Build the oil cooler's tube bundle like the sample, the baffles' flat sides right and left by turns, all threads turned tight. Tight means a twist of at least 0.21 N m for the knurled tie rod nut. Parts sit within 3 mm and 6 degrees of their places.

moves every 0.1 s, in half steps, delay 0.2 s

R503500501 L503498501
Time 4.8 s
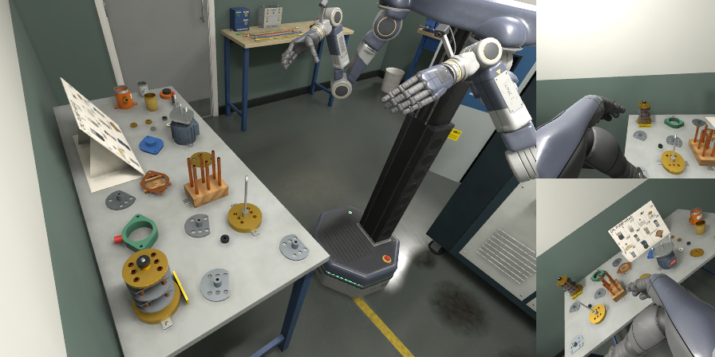C541 R538594523500551414403521512096t515488623i521606624m504606625r487607622l472604602e595634572 L585579424434575511552534578096t515512623i521394624m504394625r487393622l472396602e679601400

hold
Ri501500500r500489501l500498501
R501498502i502500500m501500500r500458494l502476507
Rm502500500r502437467l506446496
Rm502500500r503451448l507440468
Ri501500500l505464455 L502500504
Rl501491466
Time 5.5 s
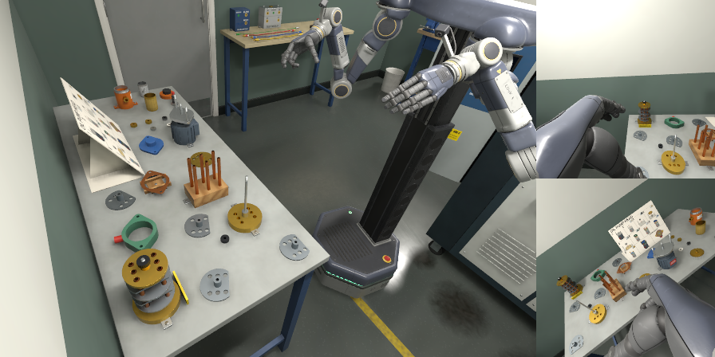C541 R538594523500551414403521512096t515488623i523605624m505606625r489548601l476560605e595634572 L585579424434575511552534578096t515512623i521394624m504394625r487393622l472396602e679601400

Rl500501485
Rr500501495
Rl500500497
Li501500500r500511501l500502501
Li502500500m501500500r500542494l502524507
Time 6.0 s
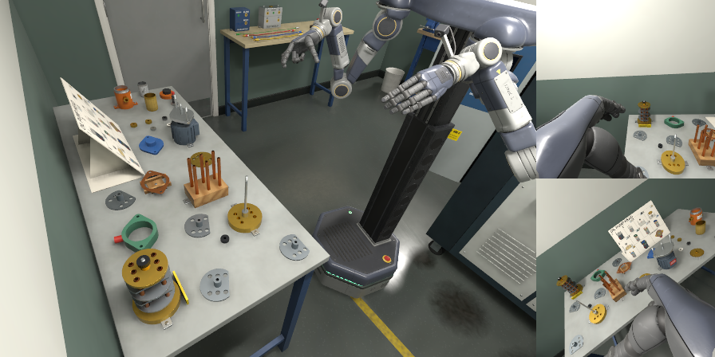C541 R538594523500551414403521512096t515488623i524605624m506606625r490540568l479539561e595634572 L585579424434575511552534578096t515512623i521394624m504394625r487393622l472396602e678601400

Li502500500m502500500r502563467l506554496
Lr503549448l507560468
Ll505536455
Ll501509466
Ll500499485
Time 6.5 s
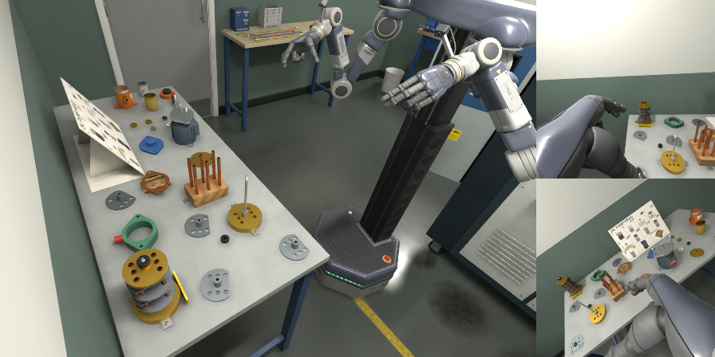C541 R538594523500551414403521512096t515488623i524605624m506606625r490540566l478539559e595634572 L585579424434575511552534578096t515512623i523395624m506394625r489458589l477452596e678601400

Lr500499495
R501500502 Ll500500497
R491500500503500501500
R472500498504500500500e479488515
R453504495509500500500e468480530
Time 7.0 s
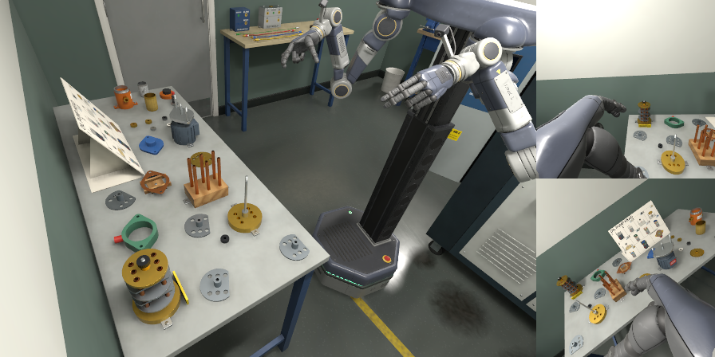C541 R538594523500551414403521512096t515488623i524605624m506606625r490540566l478539559e595634572 L585579424434575511552534578096t515512623i523394624m506394625r490460566l478461560e678601400

R435510495513502500500e459472539
R420518498518504500500e451464545
R409528506525506501500e450454552
R402536518530510501500e451444558
R397546536534516501500e456438563 L503498501
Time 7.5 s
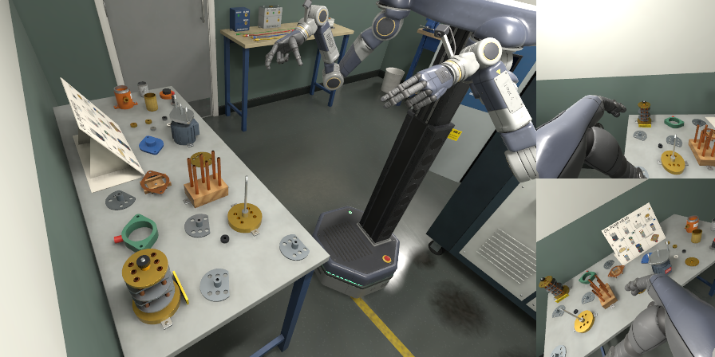C541 R521598522499562421403519516096t515488623i524605624m506606625r490540566l478539559e586628580 L585579424434575511552534578096t515512623i523394624m506394625r490460566l478461559e678601400

R398552556539518502500e460434563
R404552576540520504500e470432560
R415548588538520503500e478434554
R430538592535518503500e484440544
R448528583529516503500e490452534
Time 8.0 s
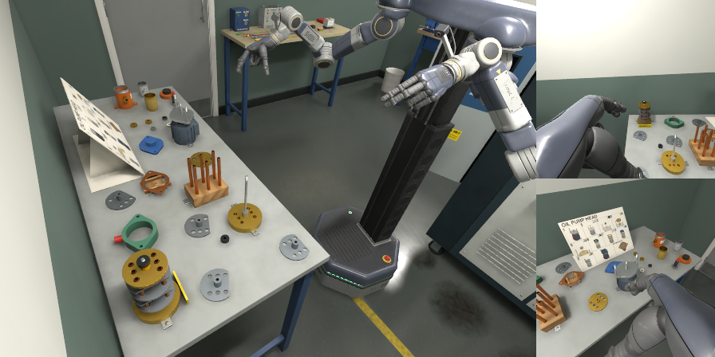C541 R493612537489585448407510535096t515488623i524605624m506606625r490540566l478539559e574611597 L585579424434575511552534578096t515512623i523394624m506394625r490460566l478461559e679601400

R466516562520512503500e494466523
R485508537512508501500e497482513
R497502513
R501498502501500502500
hold
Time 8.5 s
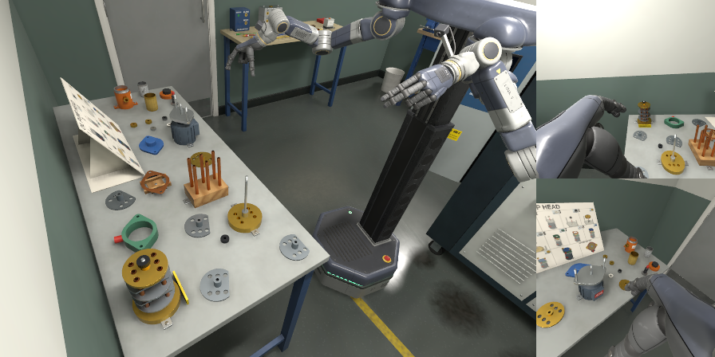C541 R482618554483593467411501546096t515488623i524605624m506606625r490540566l478539559e572599605 L585579424434575511552534578096t515512623i523394624m506394625r490460566l478461559e679601400

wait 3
R504498500
hold
R504498500
hold
R503498501
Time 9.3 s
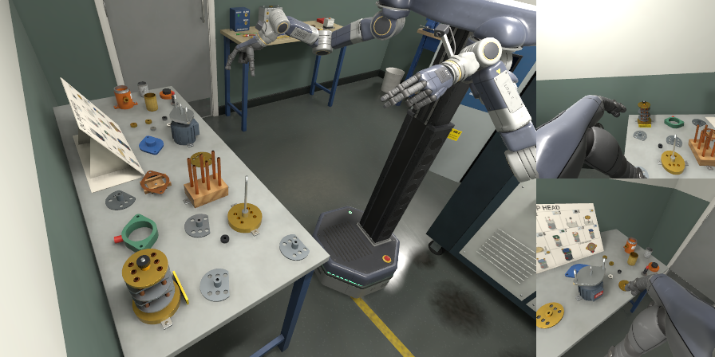C541 R482618554483593467411500546096t515488623i524605624m506606625r490540566l478539559e572599605 L585579424434575511552534578096t515512623i523394624m506394625r490460566l478461559e679601400

hold
B503498502
B508495508
B516491515
B525486522
B532482528
B538478533
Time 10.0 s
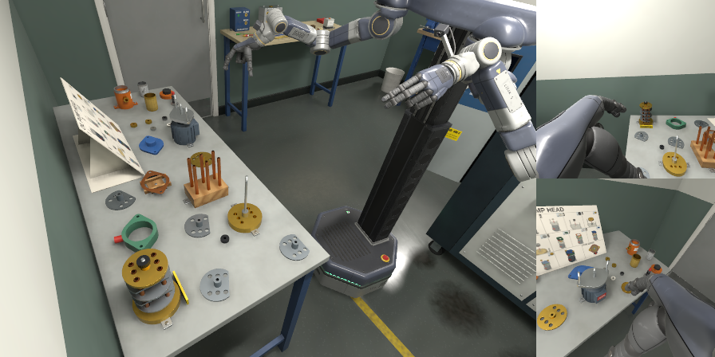C541 R478617550483593466410500544096t515488623i524605624m506606625r490540566l478539559e566599604 L585579423434574510550534580096t515512623i523394624m506394625r490460566l478461559e677601401

B544475538
B549473543
B553472547
B555470549
B557469550
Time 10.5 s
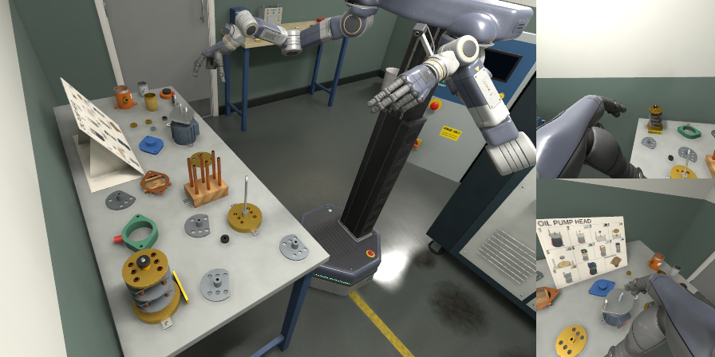C541 R450618528488593464405500531096t515488623i524605624m506606625r490540566l478539559e531599593 L572579416433575501539534586096t515512623i523394624m506394625r490460566l478461559e668601407

B558469551
B558470551
B556470549
B552471546
B548473543
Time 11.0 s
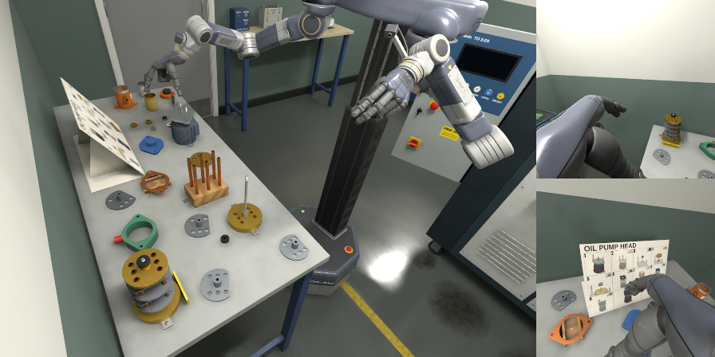C541 R416618490495593463401500512096t515488623i524605624m506606625r490540566l478539559e484599569 L558579403435575488522534592096t515512623i523394624m506394625r490460566l478461559e654601412

B544476539
B539479534
B532482528
B524486522
B517490516
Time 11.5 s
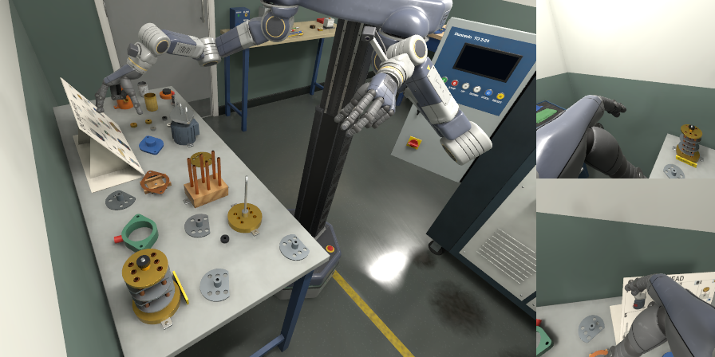C541 R394618454501593463400500497096t515488623i524605624m506606625r490540566l478539559e449599543 L548579391437575478507534594096t515512623i523394624m506394625r490460566l478461559e642601415

B509494509
hold
hold
hold
hold
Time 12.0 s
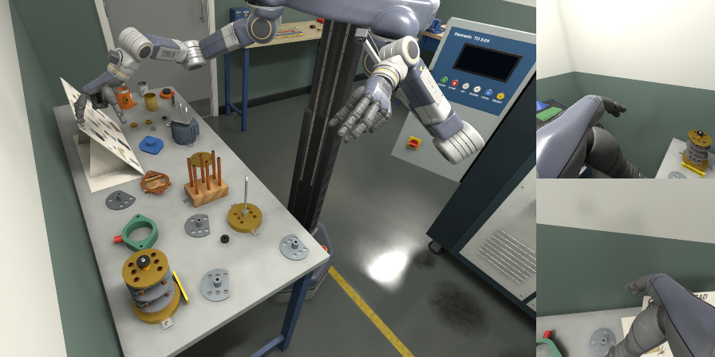C541 R389618442503593463400500491096t515488623i524605624m506606625r490540566l478539559e438599534 L545579386439575475502534594096t515512623i523394624m506394625r490460566l478461559e638601416

hold
hold
hold
hold
hold
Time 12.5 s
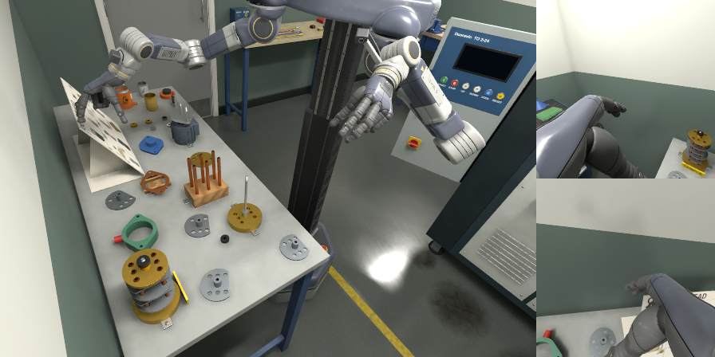C541 R389618442503593463400500492096t515488623i524605624m506606625r490540566l478539559e438599533 L546579386438575475503534594096t515512623i523394624m506394625r490460566l478461559e638601416

hold
R503512501500504500500t500507501i500489501m500493500 L515496490503508496500t500493501i500510501m500507500
R501530502500510500500t500512501i500485501m500488500 L529494477504516496500t500488501i500515501m500512500
R503544501498516501500t500513501i500487500m500488500 L544492467506524495500t500487501i500513500m500512500
R504554503498520501500t500512500i500489500m500488500 L553490462507530492500t500488500i501511500m500512500
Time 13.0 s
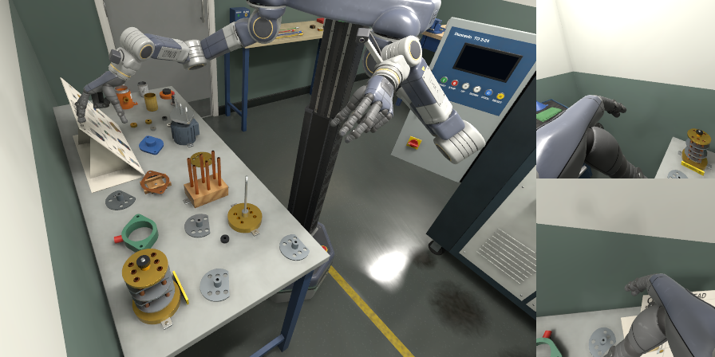C541 R389619442503593463400500493096t515490624i524602625m506604625r490540566l478539559e439600533 L547579386439576477505533594096t515510624i523398625m506396625r490460566l478461559e639601417

R504562503498524501500t500513500i500488500m500488500e518530491 L554490461507532492500t500487500i501512500m500512500
R503566501498524501500t500512500i500488500m500488500e519528488 L552494460506532490500t500488500i500512500m500512500
R503566501497524499500t500512500i500489500m500488500e520530486 L550498461504532491500t500488500i500512500m500512500
R501568502497524499500t500510500i500495500m500489500e521530485 L548502462504532489500t500490500i500505500m500511500
R502566504498524501500t500502500i500496500m500495500e520528483 L549508464504532489500t500497500i500504500m500505500
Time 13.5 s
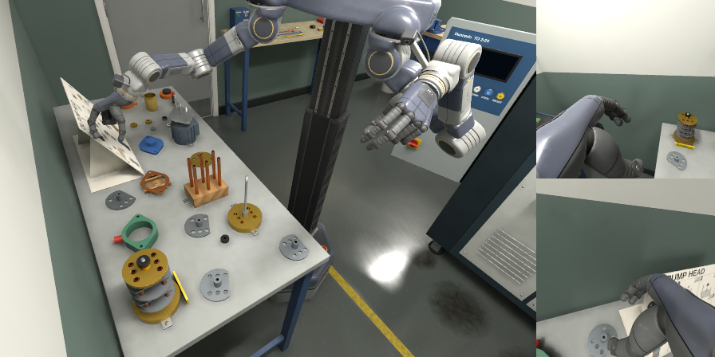C541 R389634442495592461401500512055t515511624i524579625m506584625r490540566l478539559e443608531 L560577376441581498532525591056t515489624i524420625m506417625r490460566l478461559e644602425

R502566504498524501500t500502500m500496500e520526481 L547510465503532487500t500498500m500503500
R502566504498524501500m500498500e519524479 L545514466503532487500
R502566504498524501500t501510498i500495499m500495498r500500498l501501499e518522478 L545518464501532488500t500491498i499505499m500505498r500500498l501499499
R501566506498524501500t500502500i500499500m500499500r500501500l501500500e515518477 L543524465501532488500t500498500i500501500m500501500r499500500l501500500
R501566506498524501500i500501500m500501500r500500501e514516475 L542526468500532487500t501493499i500503499m500504499r500500499l500500499
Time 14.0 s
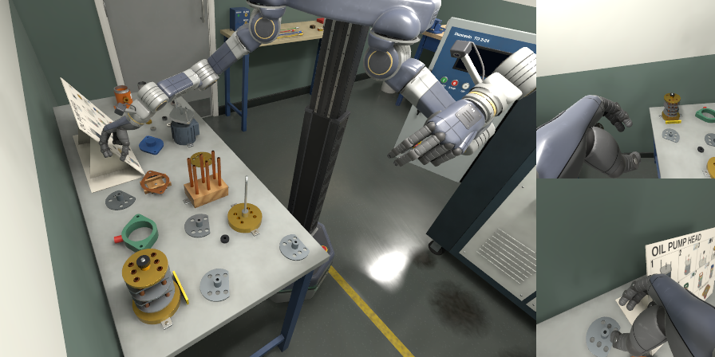C541 R389653442486591462406500534038t515519624i524572625m506573625r490540566l478539559e449616527 L573579366452586518560517578039t515481624i524428625m506427625r490460566l478461559e645596421

R500566504498524501500r500500501l500500501e514514470 L543530469498532487500t500502501i500497501m501498501r500500501l500500501
R499566503498522501500e511510465 L541534470498532487500
R496564497499516503500e506504463 L539538471498534487500m500498501
R492558493499512503500 L537540472496534488500t500502500
R492542493 L537540472496532488500e485466470
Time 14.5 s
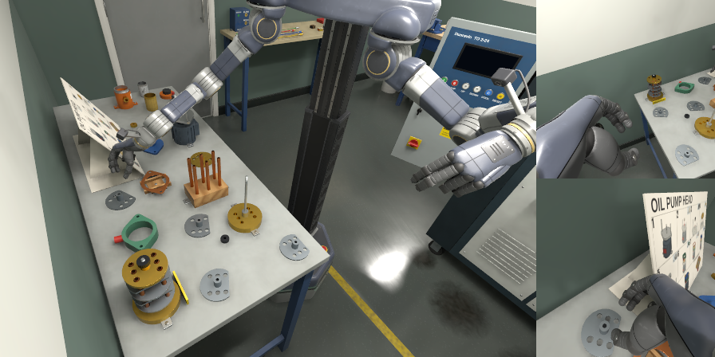C541 R389672443477591464416500554036t515521624i524572625m506572625r490540566l479539560e453620519 L585588357469590530583509555034t515477624i523428626m507428625r490460566l479461559e642590413

R493526495 L536540473495532487500e489456474
R497512499 L529532478495526489500e488464477
L522522486495518494500e488478481
L512510496496510497500
R499498503
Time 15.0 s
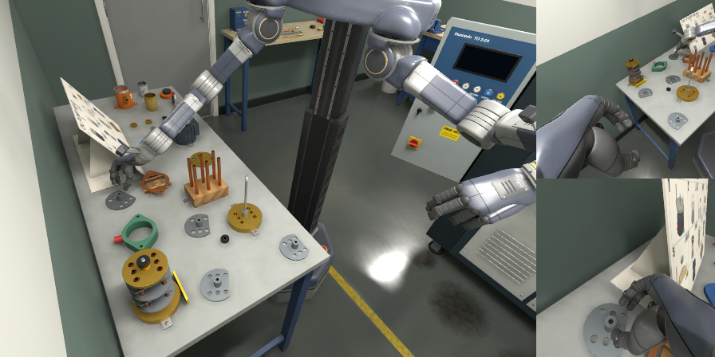C541 R387682441474590465419499558036t515521624i524572625m506572625r490540566l479539560e454620513 L596599349489593534596501529036t515479624i523427626m506428626r490460566l479461560e639581406

R499500503 L499498503
hold
hold
hold
R499500503 L498498505
L499496507
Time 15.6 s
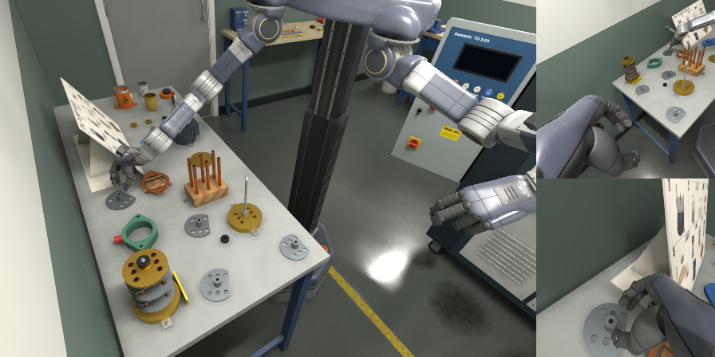C541 R387682441475590465419499558036t515521624i524572625m506572625r490540566l479539560e454620513 L598600347491594533597500524036t515479624i523427626m506428626r490460566l479461560e638579405

hold
R499498503
hold
hold
R496520496499502498500
R492542488
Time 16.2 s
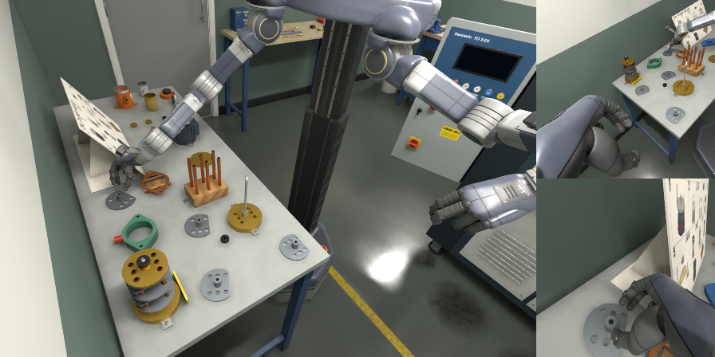C541 R386682441475590465419499558036t515521624i524572625m506572625r490540566l479539560e454620513 L597600348491594533597500524036t515479624i523427626m506428626r490460566l479461560e638579405

R490544485
R490536489
R496520496
hold
hold
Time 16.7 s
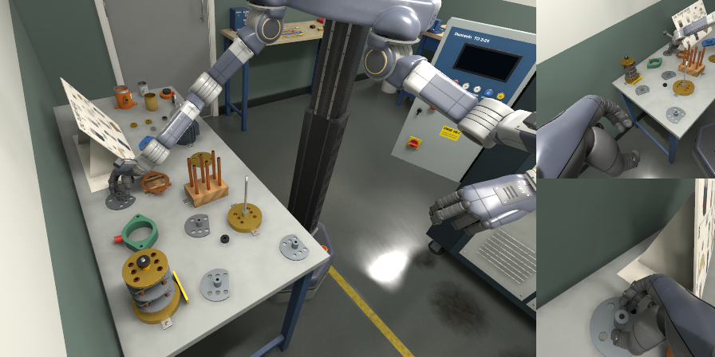C541 R384692437475590465419500559036t515521624i524572625m506572625r490540566l479539560e454618505 L597600348491594533597500524036t515479624i523427626m506428626r490460566l479461560e638579405

Rt500505500i500496500m500497500 L500498504
Rt500506500m500496500
Ri500496500m500496500
Rt500505500i500495500m500496500
Rt500504500m500496500
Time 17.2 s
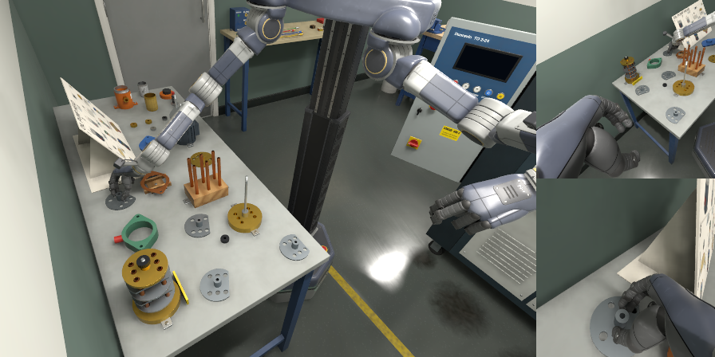C541 R384692437475590465419500559028t515526624i524568625m506569625r490540566l479539560e454618504 L597600348491594533597500524036t515479624i523427626m506428626r490460566l479461560e638579405

Rt500504500i500495500m500496500
Rt500499500i500495500m500496500
Rt500499500i500495500m500496500
Ri500495500m500496500
Ri500499500m500496500
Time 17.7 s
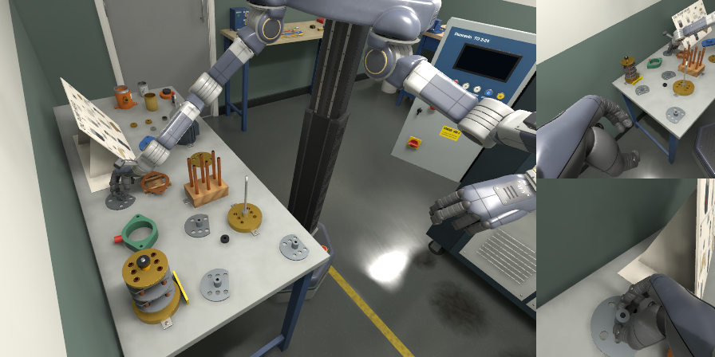C541 R384692437475590465419500559018t515529625i524561625m506563625r490540566l479539560e454618504 L598600348491594533597500524036t515479624i523427626m506428626r490460566l479461560e638579405

Ri500501500m500496501
Rt500506499i499497499m500500499
Rt501511497i499494498m500498498r500500498l500500498
Rt501516496i499492498m500495497r500500497
Rt501513497i499493498r500500497l501500497
Rt500509497i499494498m500495498r500500497
Rr500500497l501501497
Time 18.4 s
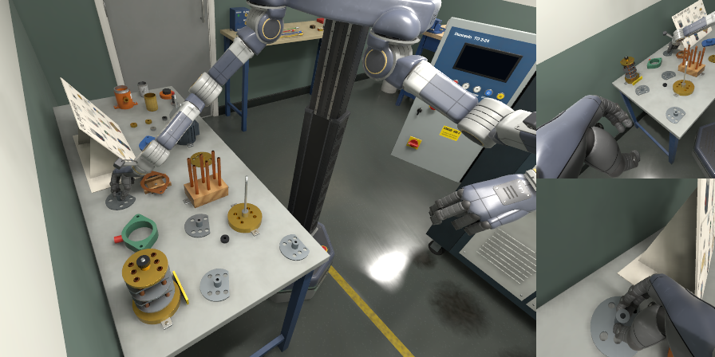C541 R384692437475590465419500559014t515530624i524559625m506560625r490540564l479539558e454618504 L597600348491594533597500524036t515479624i523427626m506428626r490460566l479461560e638579405

Rr500500497
Rt501510498r500500497l500500498
R501496502i499495499r500500497l500500498
R507478501500498500500
R516458501500494500500m500496498r499501498l500501498
R538442499500486500500t501512497i499494498e498508548
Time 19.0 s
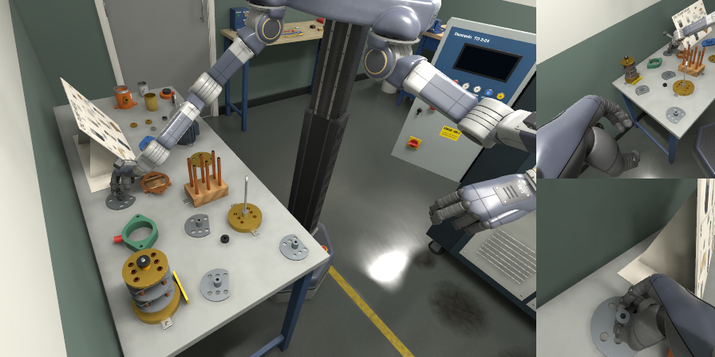C541 R384692437475590465419500559014t515530624i524558625m506560625r491540559l479540554e454618504 L597600348491594533597500524036t515479624i523427626m506428626r490460566l479461560e638579405

R561430496500480500500t501510497i499495498e504514556
R573424494500478500500t502511497i498494498m499495498r500501499l500501499e509516554
R577424492497476499500t502513497m499494498e512514546
R576424491499474498500t502514496i498493497r500502499e510510538
R576424491500474500500i499492497e507506528
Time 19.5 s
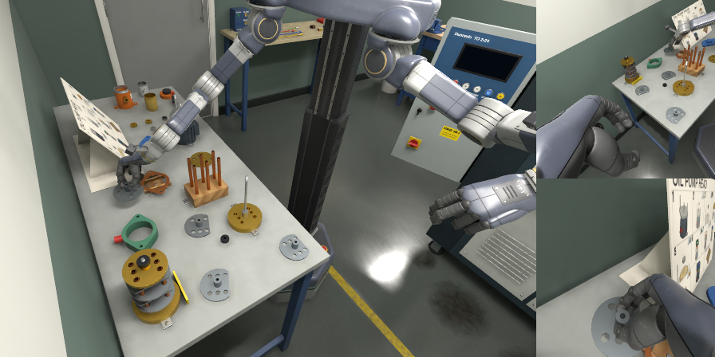C541 R396676436480591463412500548014t515530624i524558626m506560625r490541557l478541552e455622517 L597600348491594533597500524036t515479624i523427626m506428626r490460566l479461560e638580405

R576424491500476500500m500494497e504502521
R577424492500476500500e498498514
R579426492500474500500e496496509
R579430492500474500500e495496503
R585436491499474498500e494494496
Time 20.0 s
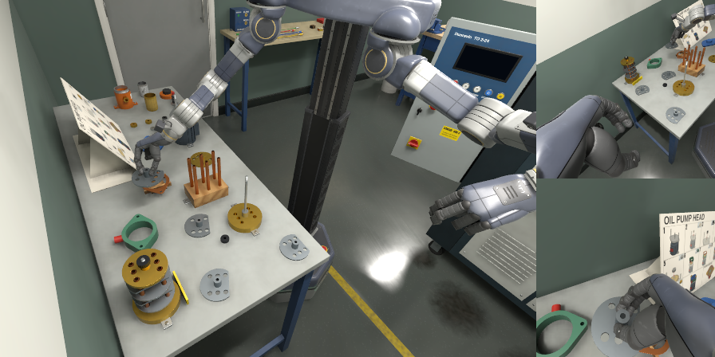C541 R418656433489590459403500526014t515530624i524558625m506560625r490543556l478542551e457623525 L597600348491594533597500524036t515479624i523427626m506428626r490460566l479461560e638579405

R588442489499474498500e493494490
R595450488500472500500e494496483
R597460489500472500500e494498479
R599470488499474498500e498500474
R601478487499474498500e502500468
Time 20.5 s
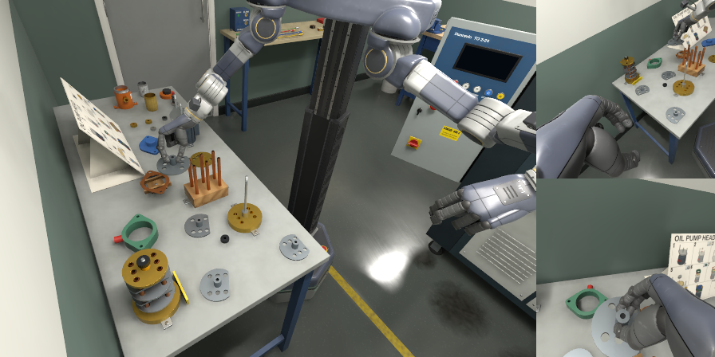C541 R442640429499590457400500501014t515530624i524558625m506560625r490543556l478542551e456622523 L597600348491594533597500524036t515479624i523427626m506428626r490460566l479461560e638579405

R604486488500474500500e505502466
R604494488500474500500e508504462
R604498488499476498500e510504457
R602498489499476498500e510502454
R596498490500478500500e512500453
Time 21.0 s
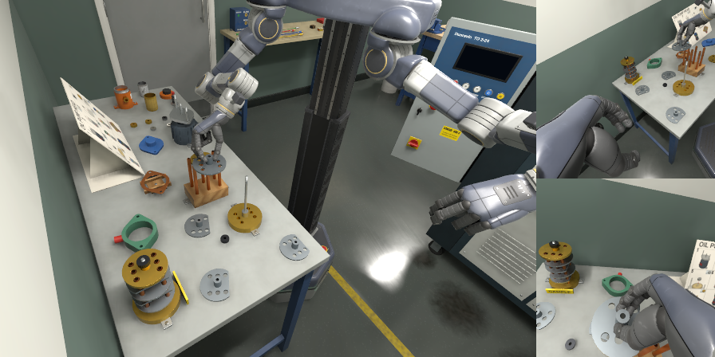C541 R471635425510591459403500476014t515530624i524558625m506560625r490543556l478542551e457623515 L597600348491594533597500524036t515479624i523427626m506428626r490460566l479461560e638579405

R583500492500480500500e515500459
R554512495500486500500e511504481
R524520499e507508501
R506514504499498498500e504504507
Re500502504
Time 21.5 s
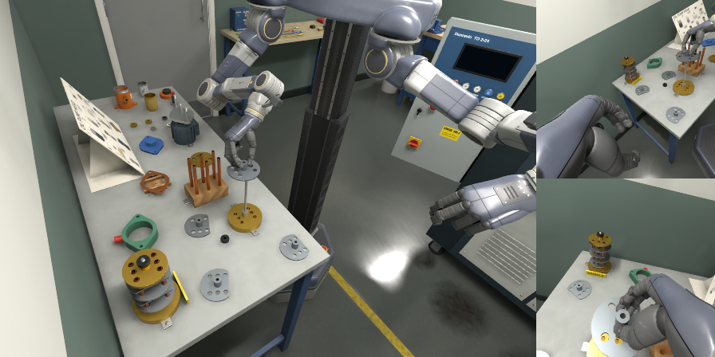C541 R494636422517591462409500459014t515530624i524558625m506560625r490543556l478542551e461623504 L598600348491594533597500524036t515479624i523427626m506428626r490460566l479461560e638579405

hold
hold
R504504500498502501500
R508514498498506501500
R505520502
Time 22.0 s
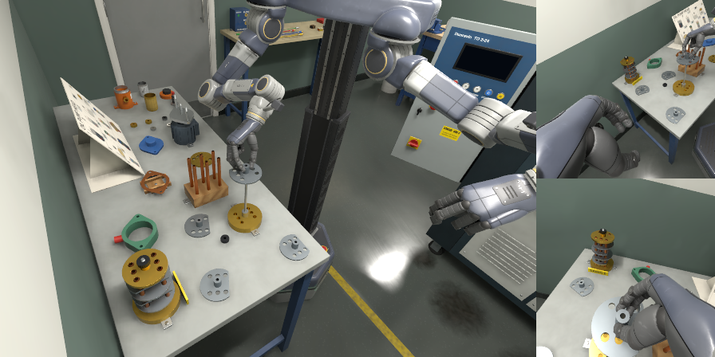C541 R495638422518590461409501458014t515530624i524558625m506560625r490543556l478542551e461624505 L597600348491594533597500524036t515479624i523427626m506428626r490460566l479461560e638579405

R500520504500502500500
R497524504
R497526504e499502512
R500514504
Rt503514496m500494498
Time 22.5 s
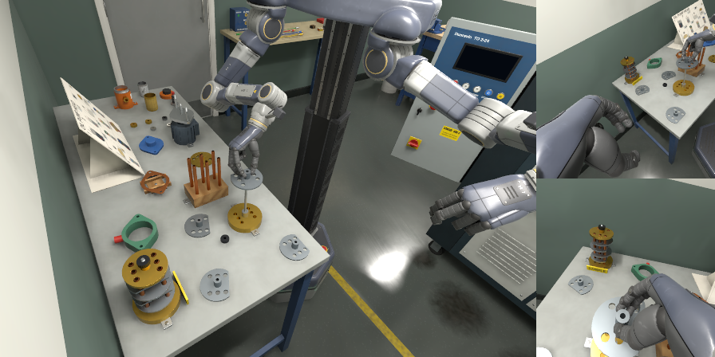C541 R496644421517590461408500461014t515530624i524558625m506560625r490543556l478542551e463626507 L597600348491594533597500524036t515479624i523427626m506428626r490460566l479461560e638579405

R499498503
R499498503
R499502503
R499520503
R499544503
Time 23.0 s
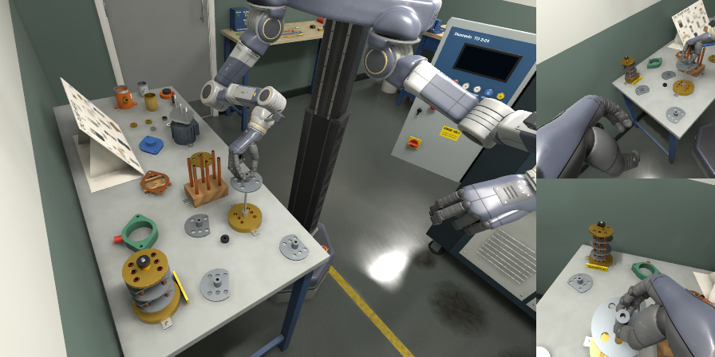C541 R496646421517590461408500461014t515530624i524558625m506560625r490543556l478542551e463626508 L597600348491594533597500524036t515479624i523427626m506428626r490460566l479461560e638579405

R499564503e505508522
R499576503e502506521
R499582503e505506520
R499582503e508506516
R499576503e507504510
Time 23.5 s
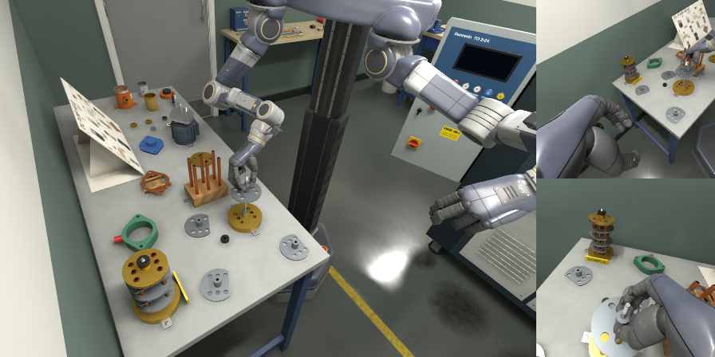C541 R496660421517590461408500461013t515530624i524558625m506560625r490543556l478542551e464628513 L597600348491594533597500524036t515479624i523427626m506428626r490460566l479461560e638580405

R499564503e509504504
R499544503e507504501
R499526503t502510497i499495498m500496498
R501512502t501504499i500498499m500498499
R501504502t500499500i500501500m500501500
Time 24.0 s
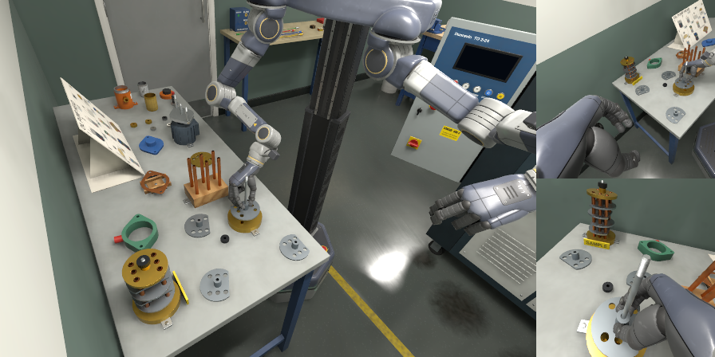C541 R496679421517590461408500461013t515530624i524557625m506560625r490543556l478542551e466629516 L597600348491594533597500524036t515479624i523427626m506428626r490460566l479461560e638579405

Rt500498500i500502500m500502500
Rt500497500i500504500m500503500
Rt500496500i500504500m500504500
Rt500496500i500509500m500507500r500499502l501498502
Rr500498506l500498505
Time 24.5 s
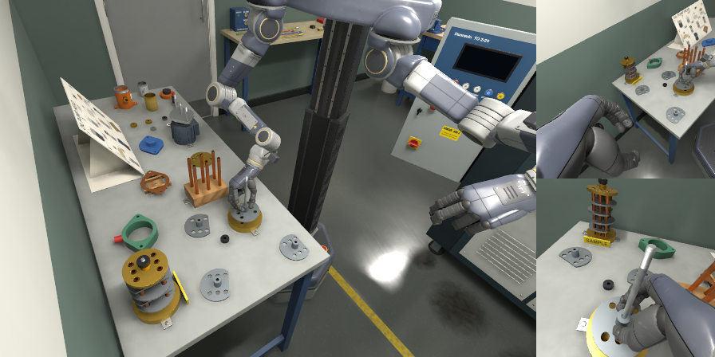C541 R496681421517590461408500461020t515527625i524561625m506563625r490543556l478542551e466629516 L597600348491594533597500524036t515479624i523427626m506428626r490460566l479461560e638579405

Rt500499500r500498506l500499504
Rr500500502l500499503
Rr500500502l500500502
R496486509r500501503
R491462518r500500502l501500502
